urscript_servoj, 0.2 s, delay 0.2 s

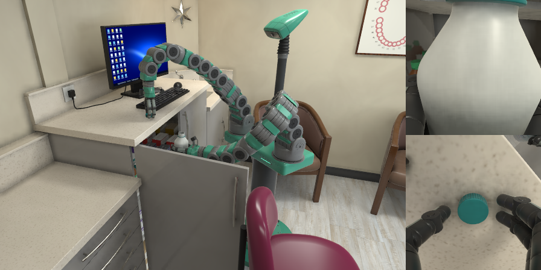R joints -2 15 0 5 0 37 -81, 719 -187 1132, 7 0 -100, 11 99 1, 55, tips 0 -37 145, 12 36 147, -12 36 147. L joints -5 14 29 33 89 17 -97, 648 -44 973, 56 -83 0, -83 -56 0, 23, tips 0 27 143, 12 -13 144, -12 -13 144. Camera 1219 1160 1641, -48 -77 -41, -85 53 0
servoj([-0.0329, 0.2585, -0.0033, 0.0914, 0.0065, 0.6444, -1.4190]) # right
rq_move(143) # right
set_thumb([0.000, -0.037, 0.145]) # right
set_index([0.012, 0.036, 0.147]) # right
set_middle([-0.012, 0.036, 0.147]) # right
servoj([-0.0863, 0.2404, 0.5018, 0.5739, 1.5560, 0.2928, -1.6966]) # left
rq_move(209) # left
set_thumb([0.000, 0.027, 0.143]) # left
set_index([0.012, -0.013, 0.144]) # left
set_middle([-0.012, -0.013, 0.144]) # left

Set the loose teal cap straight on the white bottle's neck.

servoj([-0.0329, 0.2579, -0.0033, 0.0922, 0.0065, 0.6433, -1.4189]) # right
rq_move(162) # right
set_thumb([0.000, -0.032, 0.145]) # right
set_index([0.012, 0.031, 0.147]) # right
set_middle([-0.012, 0.031, 0.147]) # right
servoj([-0.0864, 0.2386, 0.5022, 0.5741, 1.5573, 0.2899, -1.6943]) # left
rq_move(240) # left
set_thumb([0.000, 0.010, 0.138]) # left
set_index([0.012, -0.003, 0.141]) # left
set_middle([-0.012, -0.004, 0.142]) # left
